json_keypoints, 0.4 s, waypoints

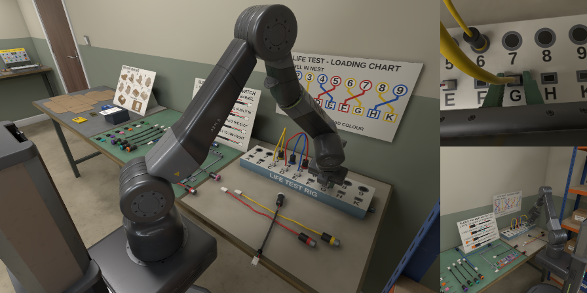R 594 -277 64, 52 2 -85, 0 -100 -3, 27. Base. Camera -144 -414 605, 65 56 -51, 65 -76 -2
{"arm": {"points": [531.6, -279.8, 166.5, 593.9, -253.4, 64.6, 594.2, -300.4, 63.4]}, "base": [0.0, 0.0, 0.000]}

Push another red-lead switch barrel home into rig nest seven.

{"arm": {"points": [478.7, -276.2, 232.7, 539.2, -244.3, 130.3, 540.4, -299.2, 128.7]}}
